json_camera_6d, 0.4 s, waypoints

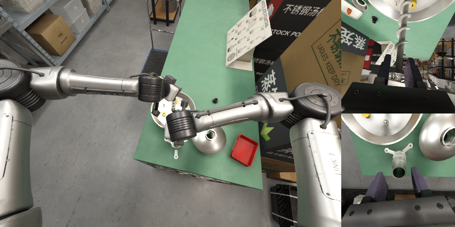R 29 82 518, 1 27 96, 100 3 -2, 52. L 17 -107 548, 46 -18 87, -76 -59 28, 30. Base. Camera 715, 0 -43 -90
{"right": {"position": [0.029, 0.082, 0.518], "rotation": [0.032, -0.963, 0.269, 0.999, 0.029, -0.016], "gripper": 0.052}, "left": {"position": [0.017, -0.107, 0.548], "rotation": [-0.462, 0.788, 0.408, -0.758, -0.589, 0.279], "gripper": 0.030}, "base": [0.000, 0.000, 0.000]}

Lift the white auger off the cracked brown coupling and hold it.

{"right": {"position": [0.029, 0.082, 0.517], "rotation": [0.034, -0.963, 0.268, 0.999, 0.033, -0.009], "gripper": 0.030}, "left": {"position": [0.016, -0.107, 0.548], "rotation": [-0.462, 0.790, 0.403, -0.758, -0.588, 0.284], "gripper": 0.000}, "base": [0.000, 0.000, 0.000]}
